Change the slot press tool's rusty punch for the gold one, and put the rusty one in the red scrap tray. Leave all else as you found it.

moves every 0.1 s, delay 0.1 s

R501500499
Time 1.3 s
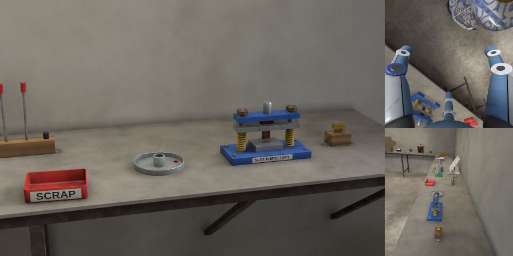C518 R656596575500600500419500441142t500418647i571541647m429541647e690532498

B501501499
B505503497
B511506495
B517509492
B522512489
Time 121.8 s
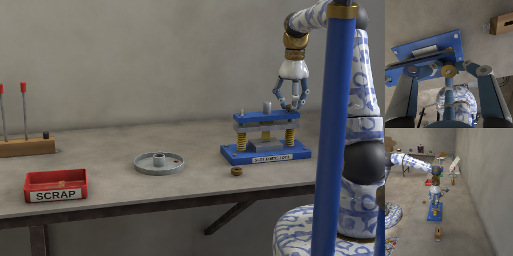C518 R577618682500600499583500444026t500478645i518511645m482511645e594542604

R500499500501516500500t500503499i496498499m504497498
R500499500501505500500t500499500i501500500m499500500
Rt500499500i501500500m499501500
R500500500499498500500t500498500i501501500m499501500
R500500500500489500500t500498500i502501500m498501500
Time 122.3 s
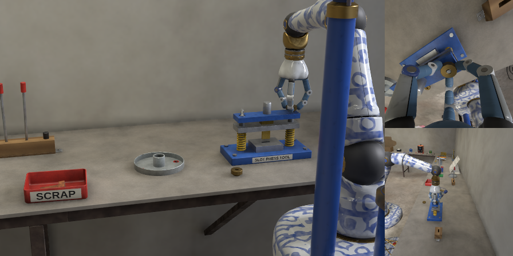C518 R577618682500600500569500428031t500476645i520512645m480513646e593541603

R500500500500478500500t500496500i503502500m497501500
R500500500500463500500t500498500
R500500500500451500500
R500499500500445500500t500498500i502501500m497501500e509501502
R500499500500444500500t500497501i502501501m497501501
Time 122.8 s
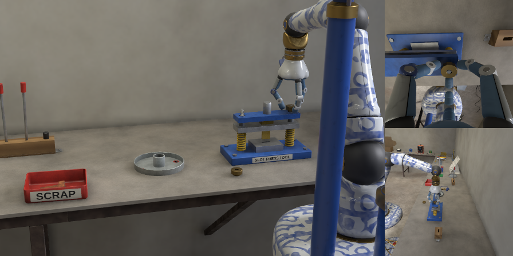C518 R577618682500600500598500482037t500473645i523514645m478514646e595541603

R501500500500443500500i502501501m497501501
R500500500500443500500t500498501i502501501m498501501
R500500500500444500500
R500500500500444500500
R500499500500443500500
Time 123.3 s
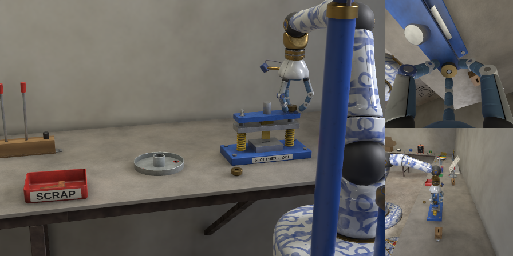C518 R577618682500600500565500576043t500470647i526515646m474515647e598542604

R500499500499443500500
R500500500499444500500e510502504
R500500500500444500500
R500500500500444500500
R499500500500443500500
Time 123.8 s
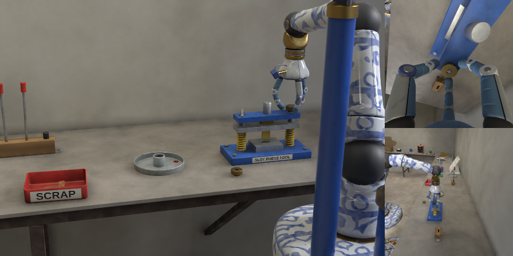C518 R577617682500600500467500595043t500470647i526515646m474515647e603542605

R500500501500443500500
R501500500500444500500
R501500500500444500500e511503504
R500500500500444500500
R500499500500444500500
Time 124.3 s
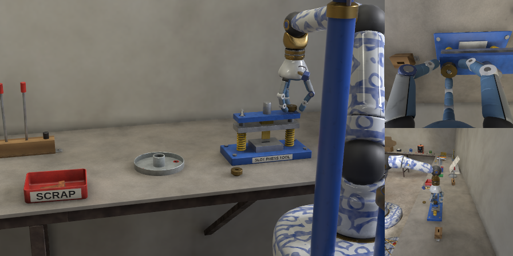C518 R577618682500600500402500519043t500470647i526515646m474515647e607544607

R499499500500443500500
R500500500500443500500
R500500500500444500500t500503500i498499500m502499500e514506506
R500500500500444500500t500503499i497498499m503498499
R501500500500446500500t500508498i491495497m510494497
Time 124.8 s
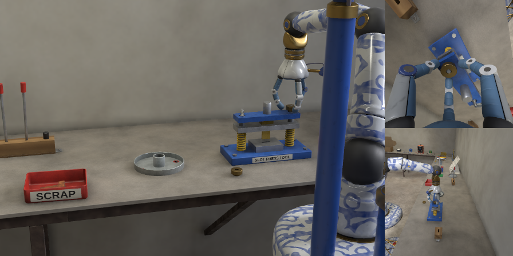C518 R577617682500600500434500425041t500471647i525514646m475515647e613546609

R500500500500456500500t500501500i499500500m501499500
R500500500500470500500t500505499i495497499m506497498
R500499500500484500500t500509497i490494496m511494495
Rt500515494i482489491m519490491
Rt500510496i487492494m515493493
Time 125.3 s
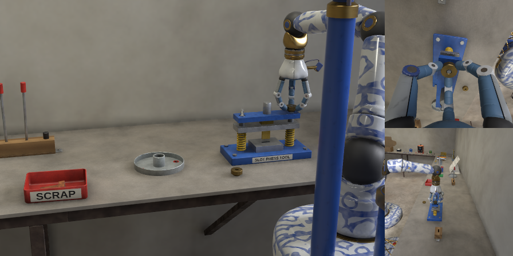C518 R577617682500600500488500401028t500478645i519511645m480510645e617548611

Rt500506497i490494495m512495495
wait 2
R501499500500511500500t500511495i485492492m516493492
R501499500500523500500t500512495i484491492m518492491
R500499500500537500500t500513494i482491490m519491490
R501499500500549500500t500512495i484491491m517492491
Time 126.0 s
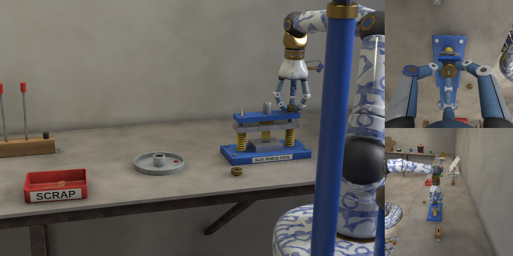C518 R577618682500600500471500404027t500479645i519510645m481510645e616548611

R501499500500556500500i482491490m518491490
R500499500500557499500t500515493i479489488m521489488
R500499500500556499500t500517492i477488486m523487486e491496496
R500499500500556500500t500518491i475487485m524487485
R501499499500556500500
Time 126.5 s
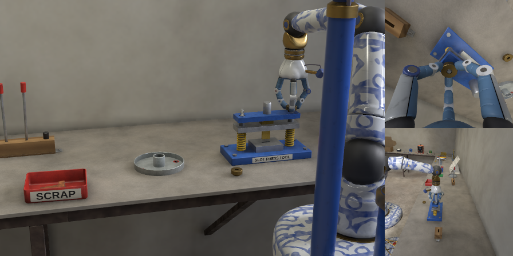C518 R577618682500600500404500471026t500479645i519510645m482510645e610545608

R500499499500556500500
R500499500500557500500
R500499500500557500500
R500499500501556500500
R500499500501556500500
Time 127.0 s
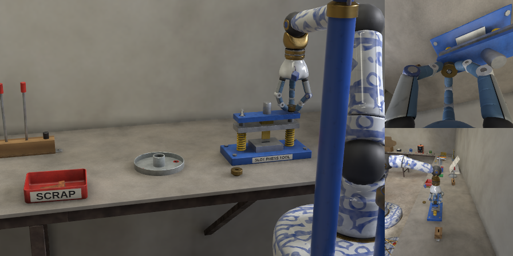C518 R577618682500600499427500568026t500479645i519510645m482510645e605543607

R500499500500556500500
R499499500500556500500
R499499500500557500500
R500499501500557500500e496500499
R500499501500556500500
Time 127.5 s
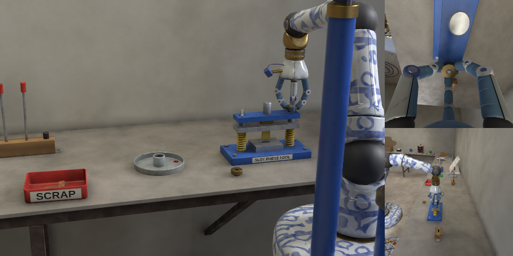C518 R577618682500600500522500597026t500479645i519510645m482510645e600542605

R500499501500556500500
R500499501500556500500
R500499501501556500500
R500499501501557499500
R500499501500557500500
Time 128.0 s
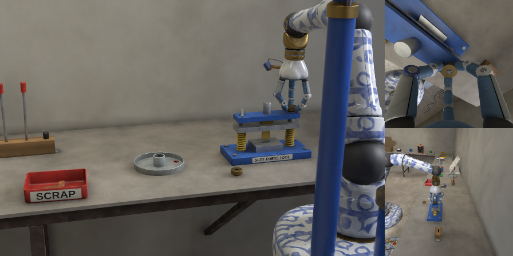C518 R577618682500600500595500530026t500479645i518510644m481509645e597542604

R500499501500557500500
R501499501500554500500
R501499501500544500500m525489485
R501499501500530500500t500513494i481490490m520491490
R501499500500516499500t500505498i493497497m507497497
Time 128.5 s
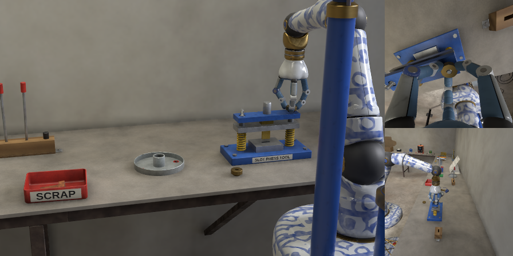C518 R577618682499600500579500438026t500480645i518511644m481510645e593542603

Rt500499500i501500500m499500500
Rt500499500i501501500
R501499500500498500500t500498500i501501500m499500500
R501500500500489500500t500498500i501501500m499501500
R500500500500478500500t500497500i503502500m498502500
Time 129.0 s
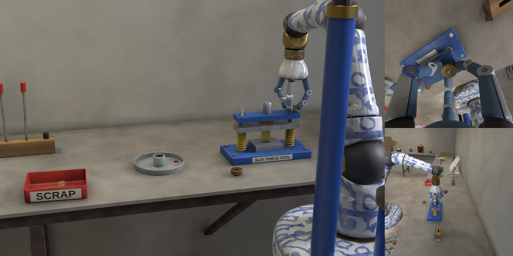C518 R577618682500600500570500428031t500477645i520512645m479510646e593542603

R500500500500463500500i502501500e508501501
R500500500500450500500m499501499
R501499500500444500500t500498500i502501500m498502500
R500499500500444500500t500497501i503502501m497502501
R500500500500444500500t500497501i503502501m497502501
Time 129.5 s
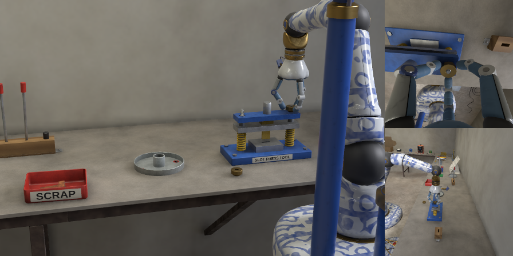C518 R577618682500600500600500492036t500474645i523513645m477512645e596542604

R500500500500444500500t500497501m498502501
R500500500499444500500i502501501
R500500500499443500500
R500500500500444500500
R500500500500444500500
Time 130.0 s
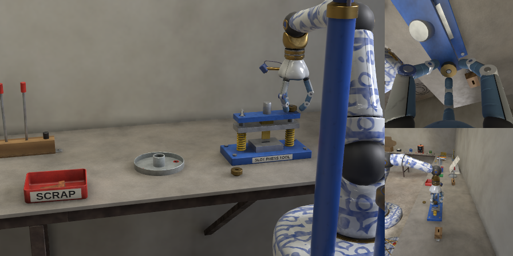C518 R577618682500600500557500582044t500470646i526515647m474515646e599542605

R500500500500444500500e511502504
R500500500499444500500
R501500500499444500500
R500500500500444500500
R500500500500443500500
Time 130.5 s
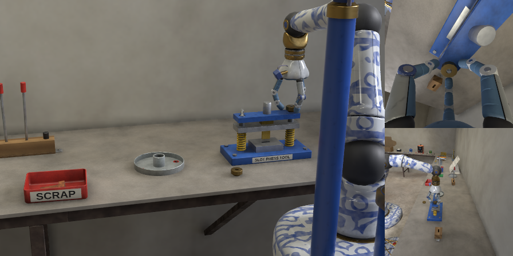C518 R577618682500600500458500591044t500470646i526515647m474515646e604543606

R500500500500443500500
R499500500500444500500
R500499500500444500500
R500499500500444500500
R500500500500444500500e513505506
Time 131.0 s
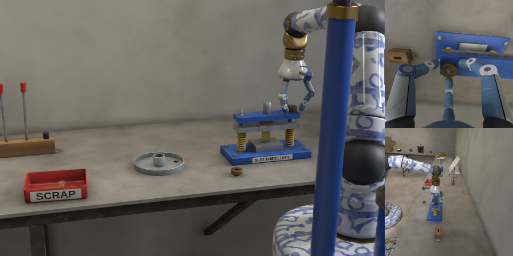C518 R577618682500600500400500508044t500470646i526515647m474515646e608544607

R500500500500443500500
R501500500500444500500t500502500i497499500m502499500
R500500500500444500500i496498499m503498499
R500500500500446500500t500510497i487492495m513493495
R500500500500456500500t500501500i499499500m501500500
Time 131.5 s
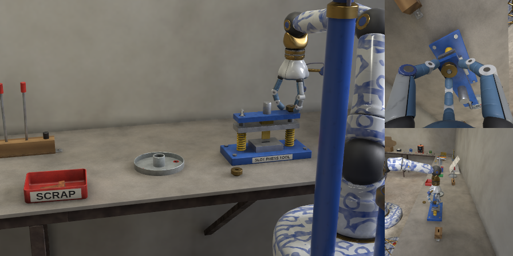C518 R577618682500600500442500418041t500471646i524514647m475514646e614547610

R500500499500470500500t500506498i492495497m507496497
R500500500500485500500t500510496i485491493m514492494
R500500500500495500500t500520491i475485485m525486486
Rt500519491i476486485m525486485
Rm524487486
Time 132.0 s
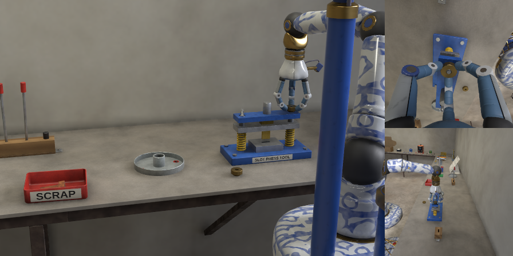C518 R577618682500600500487500401027t500478644i518511644m481510644e617548611

Rm524488486
hold
R500499500500502500500t500519490i474485483m526487484
R501499500500511500500t500520490i473484482m527486483
R501499500500522500500
R500499500500537500500
R500499500500548500500e491496497
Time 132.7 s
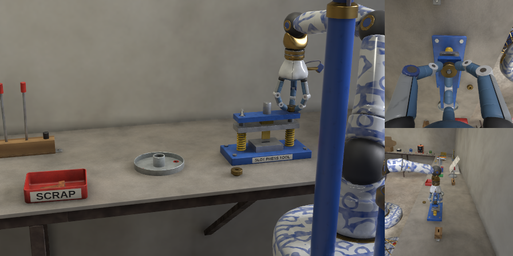C518 R577618682500600500471500404026t500479644i518510644m482510644e616547610

R500499500500553500500
R501499500500554500500
R501499500500555500500
R500499500500554500500
R500499500500554500500
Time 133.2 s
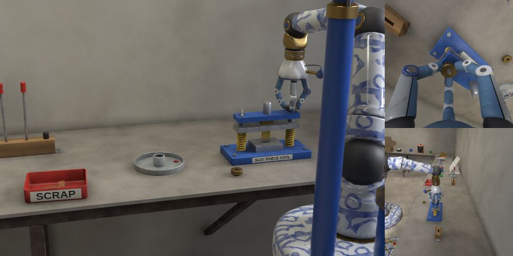C518 R577618682500600500405500468026t500479644i518510644m482510644e610545608

R500499500500554500500
R500499500500554500500
R500499500500555500500
R500499500500554500500i472485481m527487483
R500499500500552500500
